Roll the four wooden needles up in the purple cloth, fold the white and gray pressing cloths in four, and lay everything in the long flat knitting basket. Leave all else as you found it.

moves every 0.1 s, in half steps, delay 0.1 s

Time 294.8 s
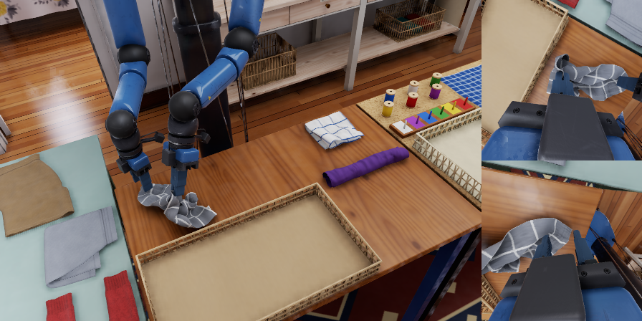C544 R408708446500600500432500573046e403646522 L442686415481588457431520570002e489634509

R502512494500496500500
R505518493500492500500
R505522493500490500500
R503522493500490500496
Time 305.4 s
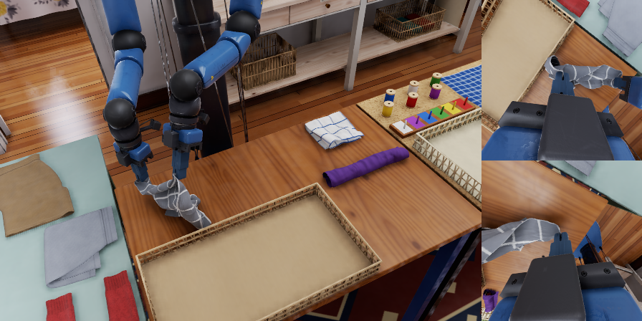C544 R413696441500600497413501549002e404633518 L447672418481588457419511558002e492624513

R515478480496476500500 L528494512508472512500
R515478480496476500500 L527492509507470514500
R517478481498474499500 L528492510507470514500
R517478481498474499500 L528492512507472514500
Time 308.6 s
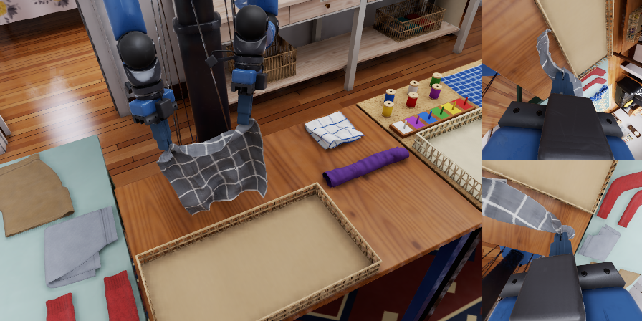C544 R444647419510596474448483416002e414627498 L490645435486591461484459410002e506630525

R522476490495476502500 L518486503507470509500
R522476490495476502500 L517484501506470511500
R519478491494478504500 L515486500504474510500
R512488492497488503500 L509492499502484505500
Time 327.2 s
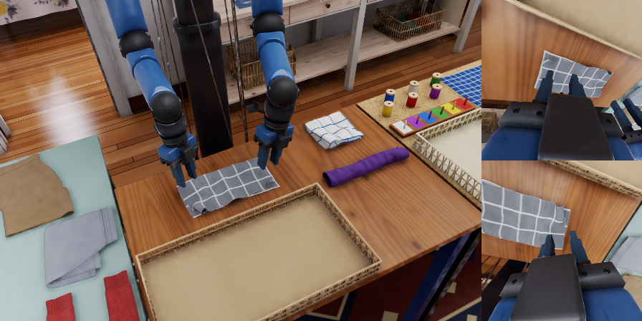C544 R446691432506599486437493423036e411631510 L502690442482598493414481452035e510630522

R503498508499506497500 L492498492493534495500
R505500509498506499500 L492500492493534495500
R505500509500506500500 L492500492495534496500
R502500510501506498500 L490498492495534496500
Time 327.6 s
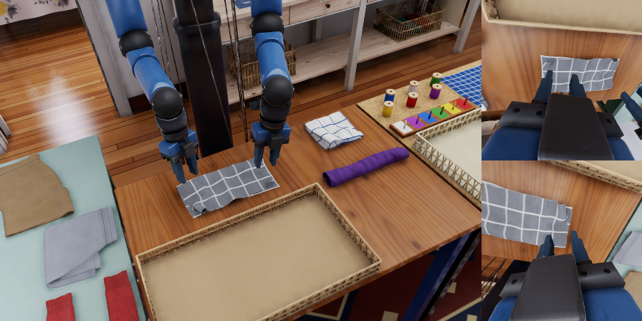C544 R447690435507599485433493426036e410631513 L500689441484598493404483477035e509629522

R503498508499506497500 L490500494495534496500
R502500510498506499500 L490500492497534497500
R504500510500506500500 L490498492497534497500
R504500510501506498500 L490498492497534497500
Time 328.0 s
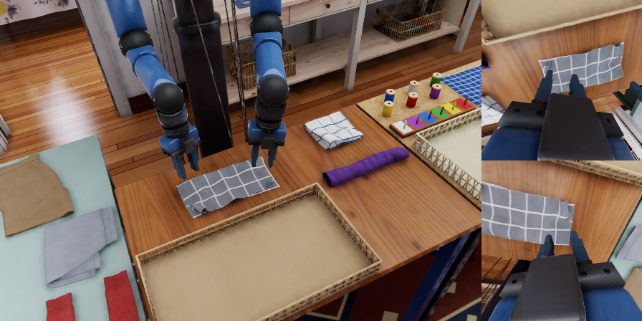C544 R448689437507598483429493430036e409632516 L498688440485599494401485504035e508629520

R504500510499504497500 L490500494497534497500
R504500510499506497500 L490502494497534497503
R506500511501506498500 L490500494497534497500
R506500511501506498503 L490500492497534497500
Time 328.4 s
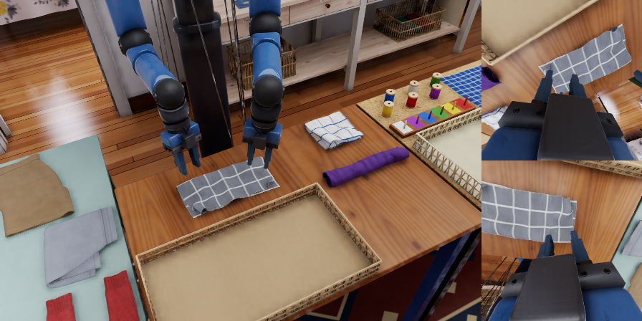C544 R448688440508598483426494433036e408632519 L496687440486599496405488530035e507628518

R506500511498506499500 L489500491497534497500
R506500511498506499500 L489500491497534497500
R506500511501506498500 L489500491497534497500
R506502511501506498500 L490500494497534497500
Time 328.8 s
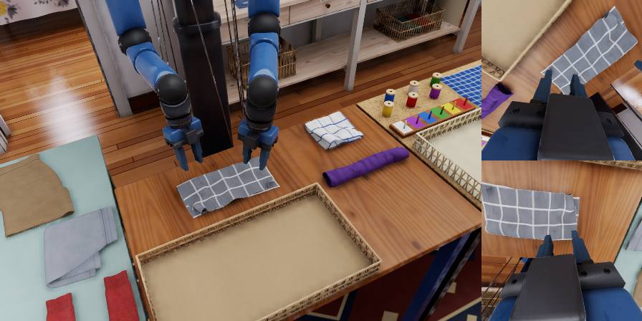C544 R450687444508598482423494436039e407633521 L493686439488599497416492554038e506628517

R507502509501506498500 L490500494497534497500
R507500509499506497500 L489500491497534497500
R506500511498506499500 L489502491497534497500
R506500511500506500500 L490502494497534497500
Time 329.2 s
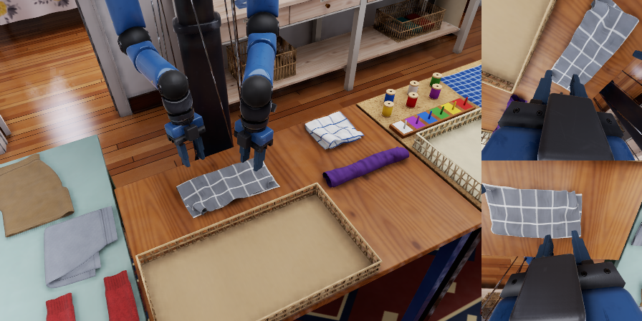C544 R451686447509598481420495440039e406633524 L491685438490599497433495574038e505627515

R508500508501506498500 L490500494497534497500
R510500508501506498500 L489500491497536497500
R510500508499506497500 L490502492497536497500
R508502508499506497500 L492502494497534497500
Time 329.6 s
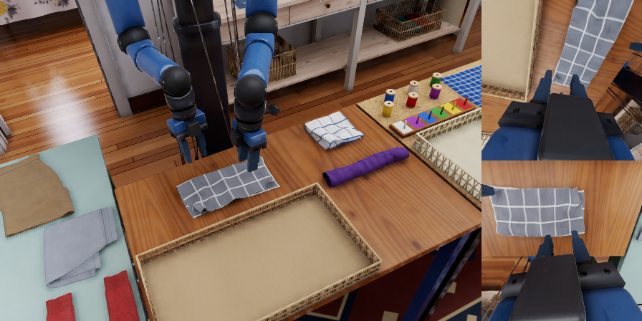C544 R453685449509598480417496444039e405633525 L488684437492600497456499590038e504627514

R508502506501506498500 L490500494497534497500
R510500506501506498500 L490500494497534497500
R510500506 L490502494499534497500
R508500506500504500500 L490502492499534497500
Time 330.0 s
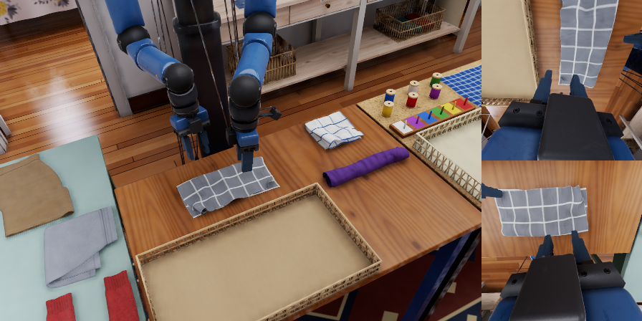C544 R454685451509597480415497448039e405633526 L486683436494600497481502598038e503626513

R509500504500504500500 L492502492499534497500
R511500505501504498503 L492502494501536498500
R511500505 L490502494501536498500
R511500505500504500500 L490502494498534499503
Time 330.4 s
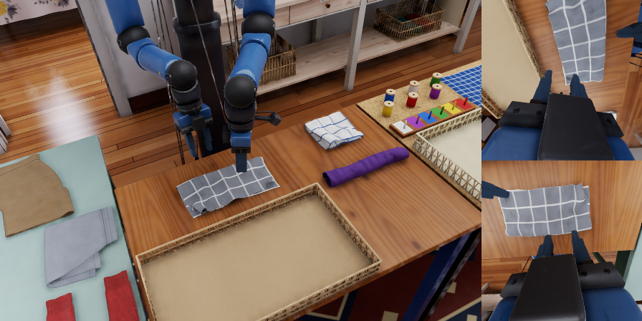C544 R456684453509597479413498450039e405633526 L484682435495600498508502600038e502625512

R511500505500504500500 L492502494498534499500
R511500505501504498503 L491502496501536498500
R511500505 L492502494501536498500
R511502505500504500500 L492502494499534497500
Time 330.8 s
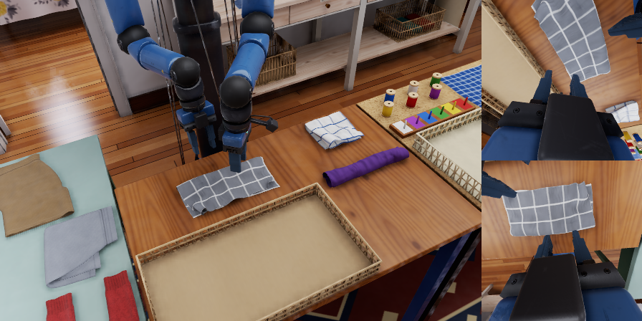C544 R459683455509597479412498453042e405633527 L482682435495600499535502594041e501625510

R512502503500504500500 L492502494499534497500
R514500504503504499500 L491502496501536498500
R514500504503504499500 L491502496501536498500
R514502504500504500500 L492504494499534497500
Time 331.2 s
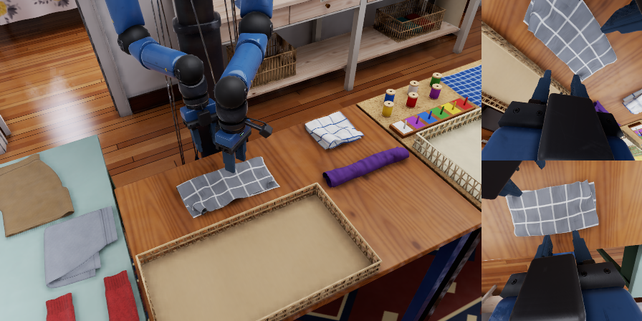C544 R461682456509597479411499455042e406633526 L480681435497600500559502581041e500624510

R513502505500504500500 L493504495498534499500
R513500505501504498500 L493502497500536500500
R512500503 L491502496501536498500
R514500502501502498500 L492502494499534497500
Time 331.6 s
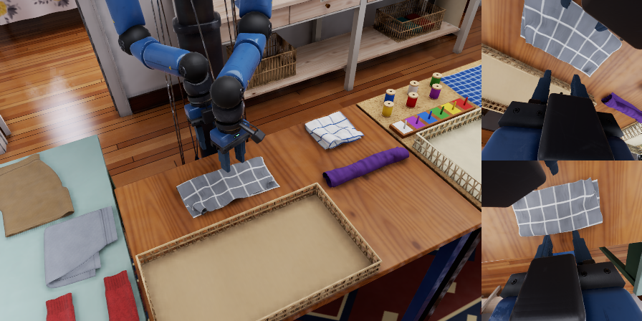C544 R464682457509597479409500458042e406633526 L479681435498600500579502562041e499624509

R514502502500504500500 L492502494499534497500
R514502502500504500500 L493504495501534498500
L495504496500520500500
L500504496500506500500
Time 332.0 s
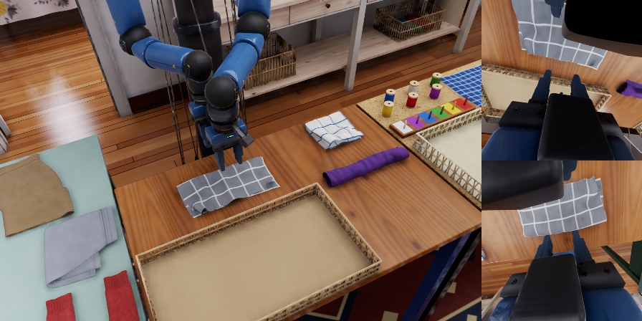C544 R467681458509597479408500460042e407633525 L477681435500600500592500540041e498624509

hold
R501502498 L500504496
hold
hold
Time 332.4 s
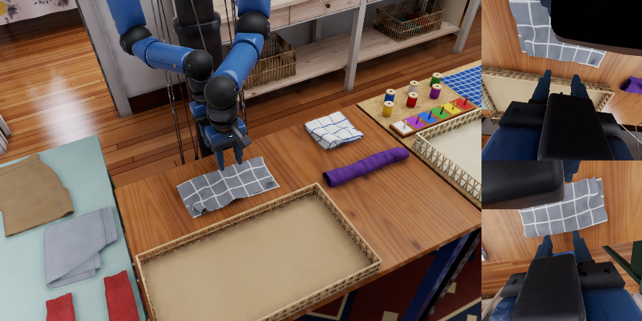C544 R467681458509597479408500460042e407633525 L477681435500600500592500539041e498624509

hold
R501502498
hold
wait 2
R501508498 L499508497
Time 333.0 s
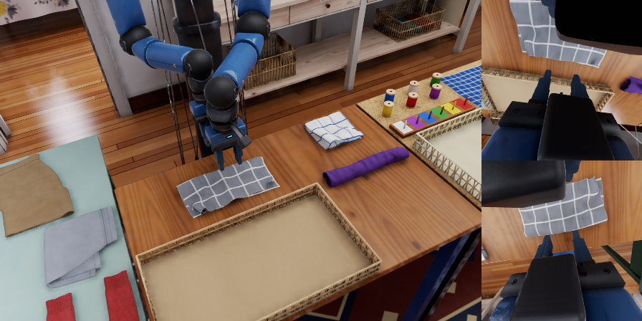C544 R467681459509597479408500460042e407633525 L477681435500600500592500539041e498624509

R501518498e488514514 L499518497e502524522
R501532498e488532512 L500534496e502540520
R501544498e488542512 L500546496e502550520
R502554496e488542514 L500554496e502552520
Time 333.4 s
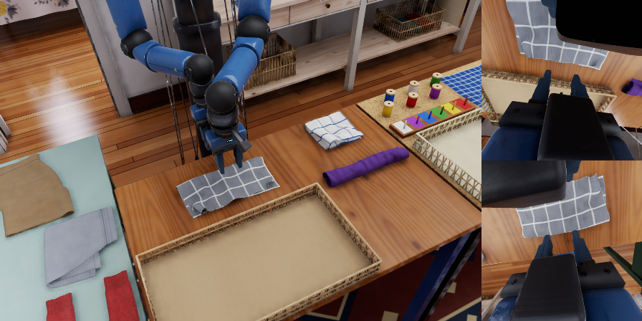C544 R467688459509597479408500460042e407639525 L477688435500600500592500539041e498629509

R502554496e488542514 L500554496e502550520
R499546497e488542512 L500548496e502550520
R501544498e488542512 L500544496e502550520
R501544498e488542512 L500544496e502550520
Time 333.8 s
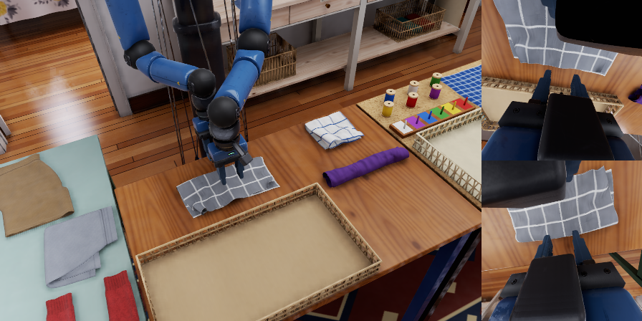C544 R467697459509597479408500460042e407648525 L477697435500600500592500539041e498638509

R501544498e488542512 L500544496e502550520
R501542498e488542512 L500544496e502550520
R501542498e488542512 L500542496e502550520
R501540498e489542511 L499542497e502550520
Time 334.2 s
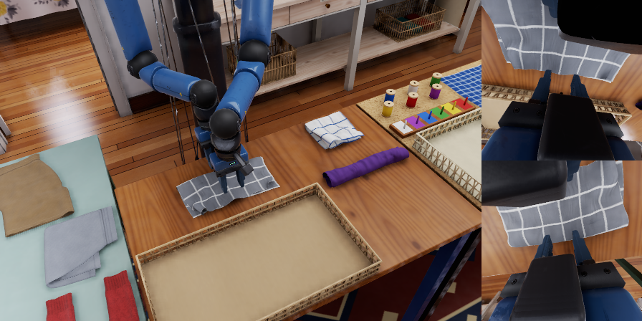C544 R467706459509597479408500460042e407657525 L477706435500600500592500539041e498647509

R501534498e491542511 L499536497e502550520
R502520496e491530511 L500522496e502538520
hold
hold
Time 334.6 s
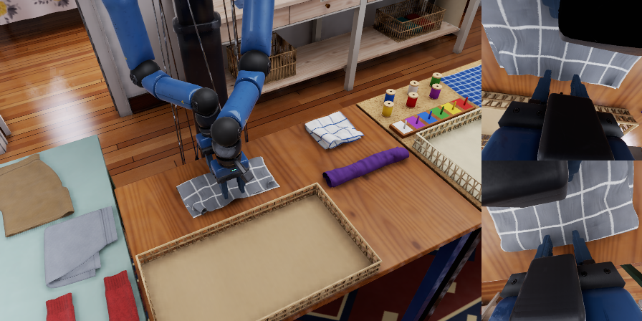C544 R467710459509597479408500460042e407663525 L477710434500600500592500539041e498653509

hold
hold
R498520499502500501500
R498534499
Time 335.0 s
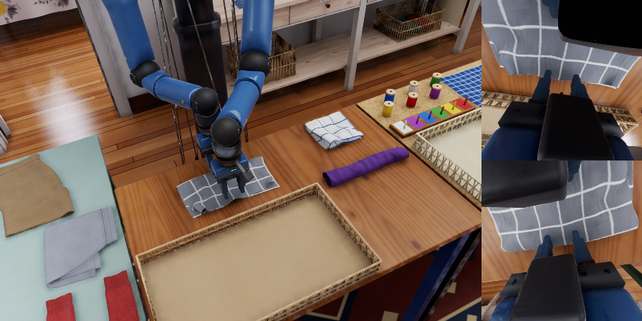C544 R467711459509597479408500460042e407663525 L477710435500600500592500539041e498653509

R498536499
R498534499
R498522499 L501504498
hold
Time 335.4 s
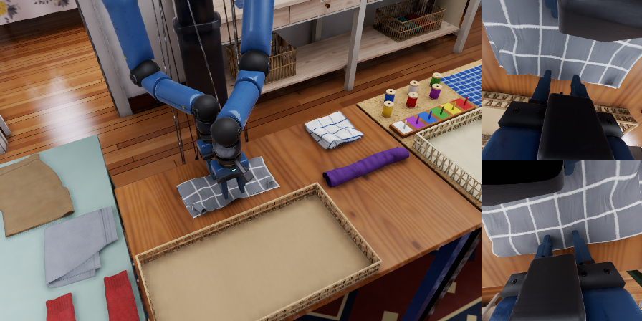C544 R466716459509597479408500460042e407663526 L477710435500600500592500539041e498653509

hold
hold
R498516499502500501495
hold
hold
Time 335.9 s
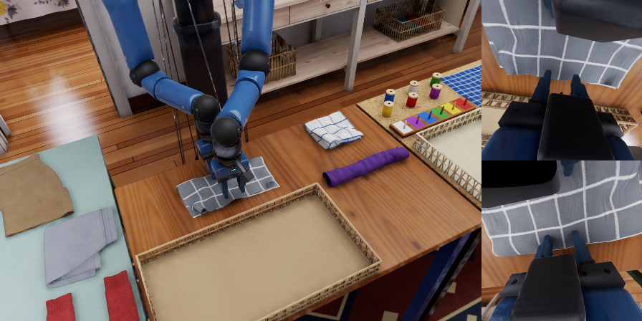C544 R466716459509597479408500460042e407663526 L477710435500600500592500539041e498653509

hold
hold
hold
R498516499502500501494
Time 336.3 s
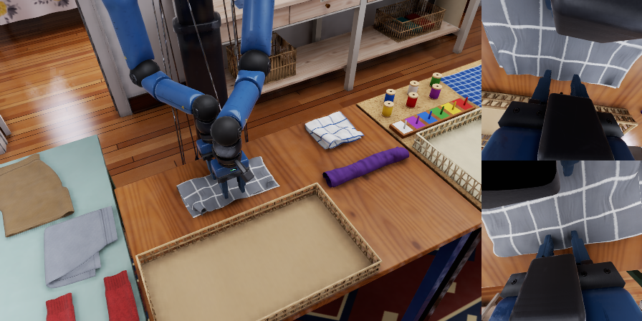C544 R466716459509597479408500460037e407663526 L477710435500600500592500539041e498653509

hold
hold
hold
R500516500502500501494
hold
